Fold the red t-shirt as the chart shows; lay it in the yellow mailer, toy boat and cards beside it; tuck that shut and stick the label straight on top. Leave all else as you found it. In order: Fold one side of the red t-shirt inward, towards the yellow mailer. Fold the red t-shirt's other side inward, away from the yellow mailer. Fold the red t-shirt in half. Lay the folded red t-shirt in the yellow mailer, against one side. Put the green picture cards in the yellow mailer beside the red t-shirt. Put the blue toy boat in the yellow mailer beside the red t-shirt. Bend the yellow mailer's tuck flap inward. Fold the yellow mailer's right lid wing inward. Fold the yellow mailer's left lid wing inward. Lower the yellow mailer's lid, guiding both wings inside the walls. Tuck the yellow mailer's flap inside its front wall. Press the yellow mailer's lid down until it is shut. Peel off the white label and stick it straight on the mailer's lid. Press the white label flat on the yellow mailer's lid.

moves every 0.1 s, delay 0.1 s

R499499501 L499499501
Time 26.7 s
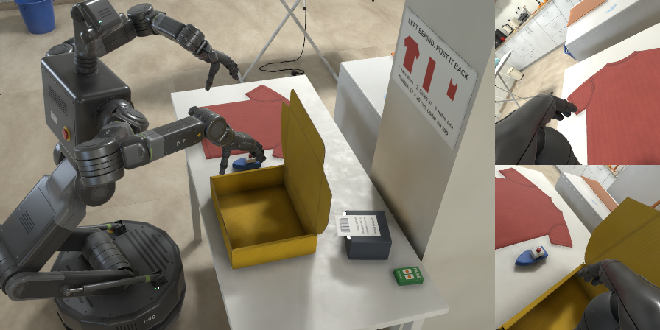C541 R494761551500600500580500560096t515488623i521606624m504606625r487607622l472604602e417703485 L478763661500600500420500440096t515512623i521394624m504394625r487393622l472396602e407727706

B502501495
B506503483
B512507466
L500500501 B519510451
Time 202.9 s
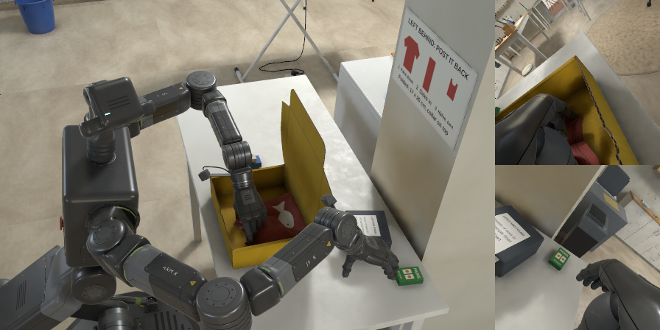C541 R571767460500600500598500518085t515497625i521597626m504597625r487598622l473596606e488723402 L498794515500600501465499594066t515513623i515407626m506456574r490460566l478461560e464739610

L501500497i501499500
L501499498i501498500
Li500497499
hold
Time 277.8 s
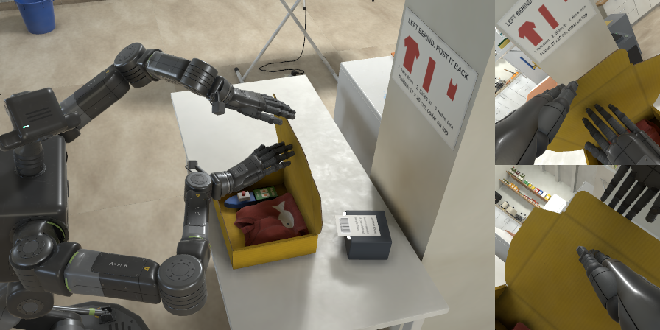C541 R514754528562570535561429535030t556604574i527644597m505653602r482645598l460623585e466733423 L505718531516599504405516475030t556396574i526356596m504347602r482354596l460378586e424698580

R506499501m499500500 Li500504504r500501501
R506499501 Li500504504r500501501
R506498501m498500500
Rm497500500 Li500504504r501502502
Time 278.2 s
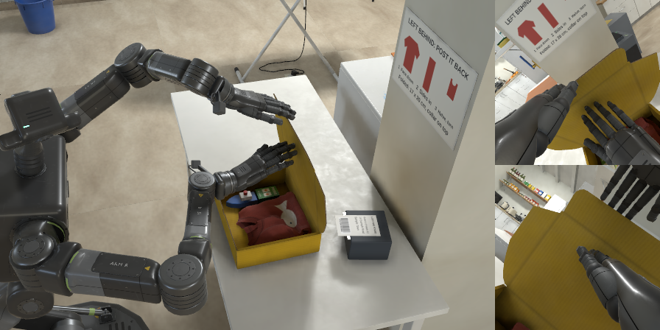C541 R516754529562570535561429535030t556604574i527644597m506653602r482645598l460623585e466733424 L505718531515599504405515474029t556396574i526357597m504347602r482354596l460378586e424698580

Li500504505r501503503
Li500504504r501503503
Rm496501499 Lr500502503
Lr500502502
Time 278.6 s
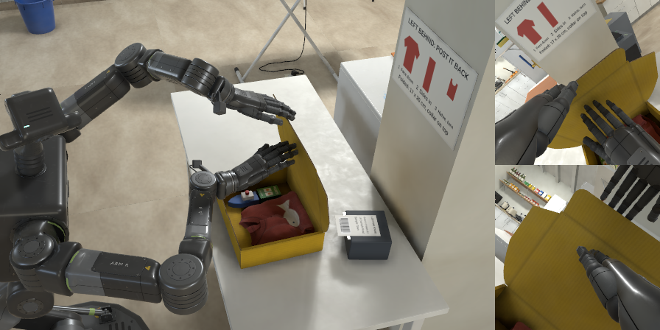C541 R516754529562570535561429535029t556604574i527644597m506652603r482645598l460623585e466733424 L505718531515599504405515474029t556396574i527358598m504347602r483356598l460378586e424698580

Li500504505
Rm496501498 Lr500502502
Li500504504
Rm496502498 Li500502503
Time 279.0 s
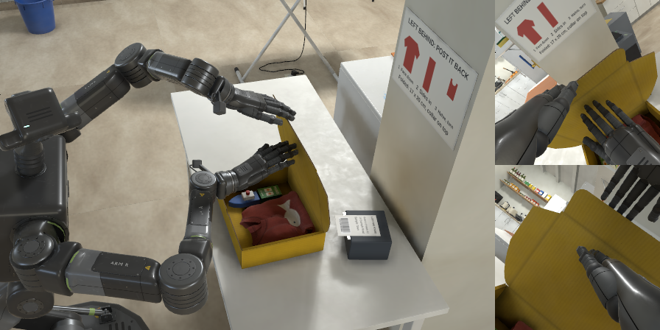C541 R516754529562570535561429535029t556604574i527644597m505652603r482645598l460623585e466733424 L505718531515599504405515474029t556396574i527358598m504347602r483356599l460378586e424698580

Rm496502498 L499502499i500502502
L499503499r499500500
Rm496502497 L499505499i500502502
L499505500i500502503
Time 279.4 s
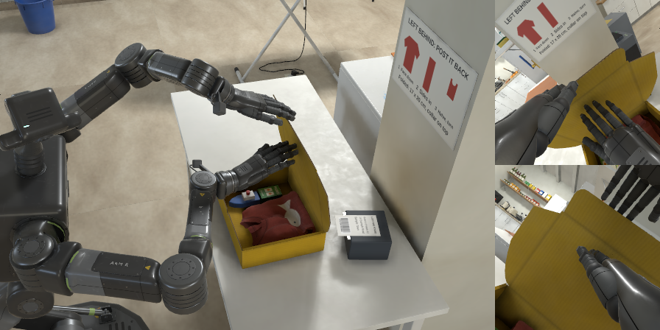C541 R516754529562570535561429535029t556604574i527644597m504653603r482645598l460623585e466733424 L505719531515599504405516474029t556396574i527357597m504347602r482355597l460378586e424698580

Rm496502497 L500506500r500501501
L500506500
Rm497502497 L501508500i500505506
L501509500i500506506
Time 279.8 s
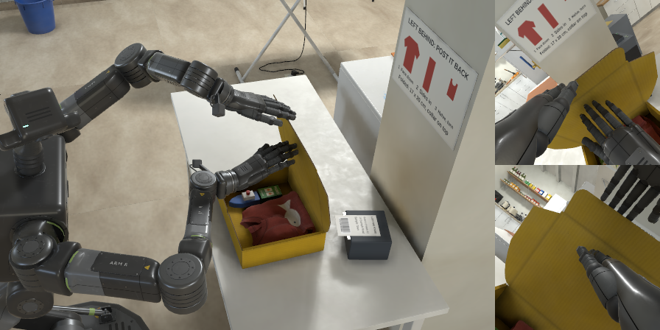C541 R516754529562570535561429535030t556604574i527644597m503653602r482645598l460623585e466733424 L506719531517599504405517475031t556396574i527354594m504347602r482354596l460378586e424699580

L501510500r501502503
Rm499501499 L500510500i500506506
L501511500
Rm499500500 L501511501m500500501l500499499
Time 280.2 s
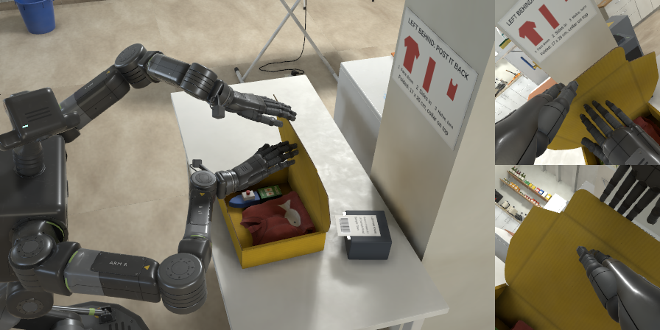C541 R516754529562571535561429535030t556604574i527644597m503654601r482645598l460623585e466733424 L506720531518598504405519474030t556396574i527355595m504346601r482352594l460378586e424699581

Rm499501499 L501511501l501499499
Rm500501500 L500510500499501505500m500501502
L500510500i501506507r500505506
Lr500506507
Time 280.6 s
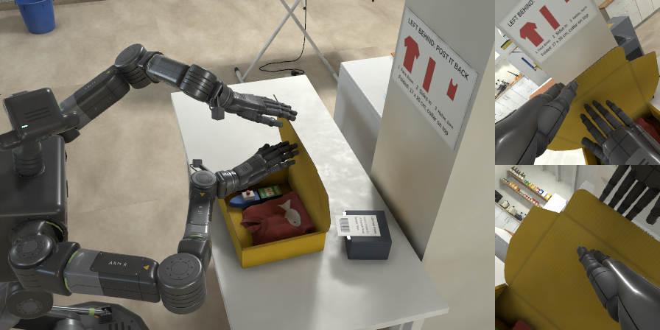C541 R516754529562571535561429535030t556604574i527644597m503654602r482645598l460623585e466733424 L506720531519598505405520475031t556396574i527355594m504344599r482352594l460378586e424700581

Rm500501499
Lm500503504r501507508
Li500506508r501508508
Rm500501498 Li500507508r501508509
Li500507509
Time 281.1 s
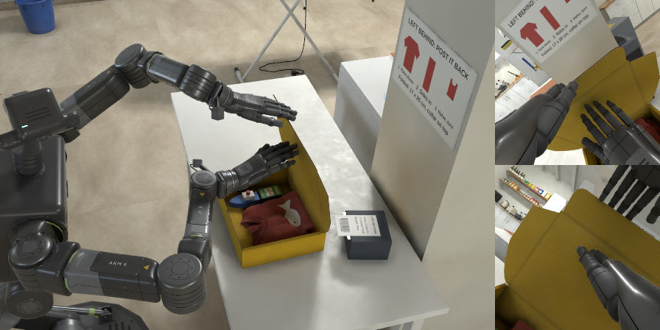C541 R516754529562571535561429535030t556604574i527644597m504654602r482645598l460623585e466733424 L506720531520598505405520475031t556396574i527355595m504345600r483355597l460378586e424700581

Rm501500499 Li500507508r500507507l501498497
R501500501 Li500507508m500503503r500507507l501497497
R502500501m501502497 Lm500503503
R504500502m500502496 Li500507507m500501500r501503503
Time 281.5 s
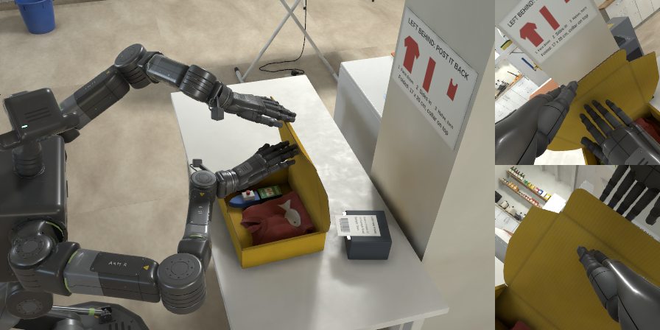C541 R517754529562570535561429535029t556604574i527644597m504653603r482645598l460623585e467733424 L506721531518598504405519475027t556396574i526359600m504348604r483361604l461375583e424700581

R504500502m500502496 Lm500499498r500495496l499501501
R504499502m500502496 L498504500m500498498r500494494
R503499501m500502496 Li501501500r499494494l499501501
R504499501m500503494 L499504500i501500499
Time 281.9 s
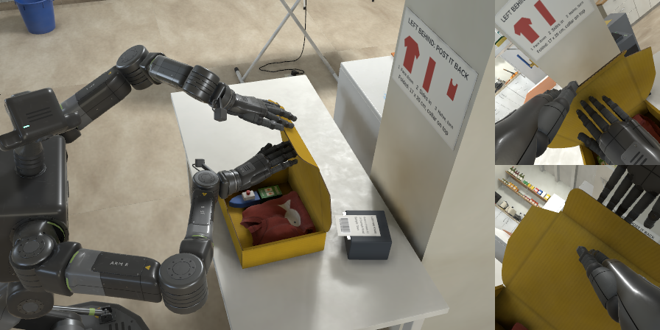C541 R518753529562570535561429535029t556604574i527644597m505653603r482645598l460623585e467733425 L506723531516599504405516475026t556396574i526363604m504346602r483356599l460377585e425700581

R505499501m500504493 Li501500498
R505499502m499505492 L498504500i500499497
R505499502m499505491 L498504500i500498496
R504498502m498506489 L498504499i500497495
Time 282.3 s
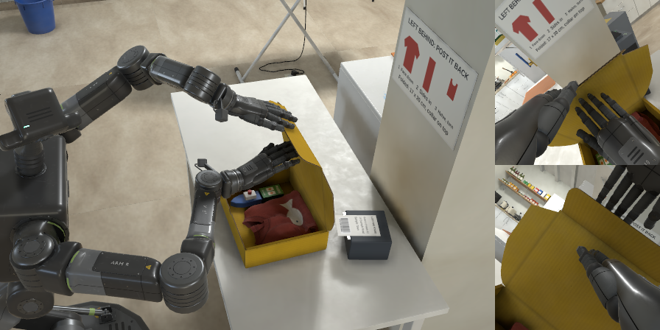C541 R520754530562570535561429535030t556604574i527644597m506654602r482645598l460623585e467734425 L506724531515599504404515475028t556396574i526360602m504346602r482355597l460377585e425701581

R505498501m498507488 L498503499i501497494
R505497501m497507488 L497503499i501497494
R504498501m497505490 L497503499i501497494
R504498501e501496504 L498503499i501498495r500501501l500501501
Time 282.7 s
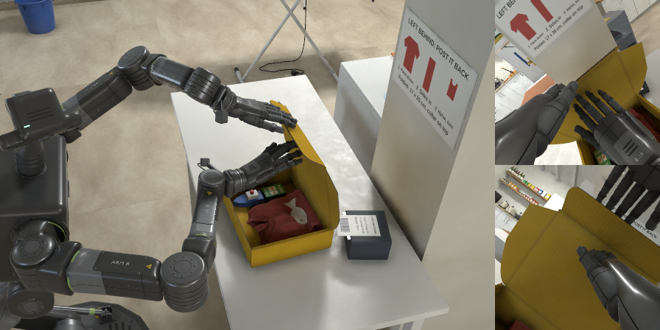C541 R521754530562570535561429535032t556604574i527644597m506659593r482645598l460623585e467733426 L506725531514599504404515475030t556396574i527356594m504346602r482354597l460375583e425701581

R504498501m497501496 L498503499i500499499r500501501
R504498501m497501499 L499503500i500500501r500501501
Rm496500501 L499502500i500499501l501503504
Rm496500502 Li500501503m500500499r501500500l501504504
